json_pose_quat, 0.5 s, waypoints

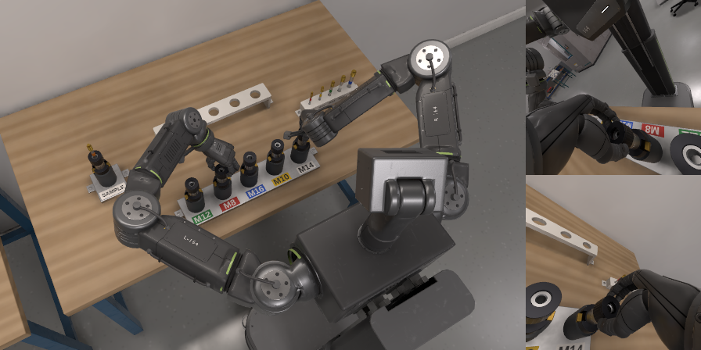R 464 -134 159, 2 -1 -100, 87 -48 3, 30, tips 13 16 104, 20 59 105, 4 58 105, -9 36 47, -18 35 43. L 461 135 159, 1 1 -100, 69 72 1, 30, tips 13 -15 104, 20 -58 105, 5 -58 105, -9 -36 47, -18 -35 43. Base. Camera -79 367 1284, 38 -26 -89, -48 -87 5
{"right": {"position": [0.464, -0.134, 0.159], "rotation": [0.011, 0.861, 0.508, 0.007], "gripper": 0.030, "thumb": [0.013, 0.016, 0.104], "index": [0.020, 0.059, 0.105], "middle": [0.004, 0.058, 0.105], "ring": [-0.009, 0.036, 0.047], "little": [-0.018, 0.035, 0.043]}, "left": {"position": [0.461, 0.135, 0.159], "rotation": [0.003, 0.374, 0.928, 0.004], "gripper": 0.030, "thumb": [0.013, -0.015, 0.104], "index": [0.020, -0.058, 0.105], "middle": [0.005, -0.058, 0.105], "ring": [-0.009, -0.036, 0.047], "little": [-0.018, -0.035, 0.043]}, "base": [0.000, 0.000, 0.000]}

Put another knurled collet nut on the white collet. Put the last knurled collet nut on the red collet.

{"right": {"position": [0.464, -0.133, 0.157], "rotation": [-0.044, 0.738, 0.672, -0.043], "gripper": 0.035, "thumb": [0.014, 0.013, 0.105], "index": [0.020, 0.062, 0.106], "middle": [0.004, 0.060, 0.106], "little": [-0.018, 0.034, 0.043]}, "left": {"position": [0.463, 0.134, 0.158], "rotation": [0.008, 0.175, 0.982, 0.066], "gripper": 0.036, "thumb": [0.013, -0.012, 0.104], "index": [0.019, -0.061, 0.105], "middle": [0.005, -0.061, 0.105]}}
